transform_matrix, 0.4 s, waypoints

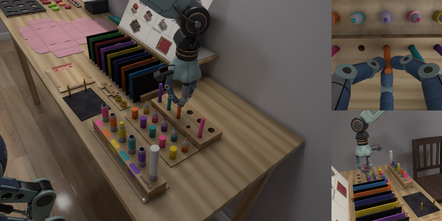R 542 -190 95, 0 0 -100, 45 89 0, 9, tips 0 -11 147, 12 7 147, -11 6 147. Base. Camera 149 -650 559, 45 62 -64, 83 -55 6
matrix: -0.892 0.453 -0.004 0.542 0.453 0.892 0.002 -0.190 0.004 0.000 -1.000 0.095; gripper: 0.009; thumb: 0.000 -0.011 0.147; index: 0.012 0.007 0.147; middle: -0.011 0.006 0.147
base: 0.000 0.000 0.000

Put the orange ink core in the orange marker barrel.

matrix: -0.892 0.453 -0.004 0.542 0.453 0.892 0.002 -0.190 0.005 0.000 -1.000 0.104; gripper: 0.000; thumb: 0.000 -0.001 0.141; index: -0.001 -0.001 0.139; middle: 0.002 -0.002 0.139
